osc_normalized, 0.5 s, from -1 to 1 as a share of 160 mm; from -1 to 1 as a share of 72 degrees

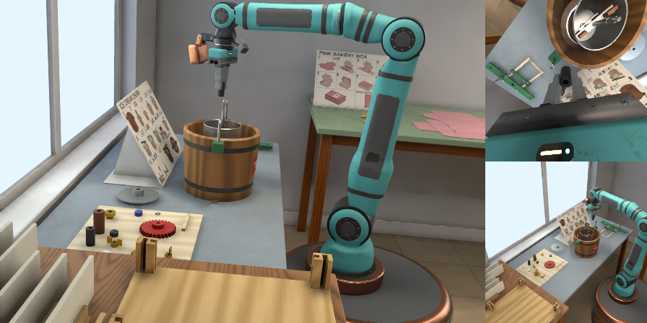R 538 -71 319, 0 1 -100, 31 95 1, 20. Base. Camera 168 1664 645, 15 -94 -31, -98 -18 8

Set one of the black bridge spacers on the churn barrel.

[-0.024, -0.113, -0.014, 0.000, 0.000, 0.000, 1.00, 0.000, 0.000, 0.000]
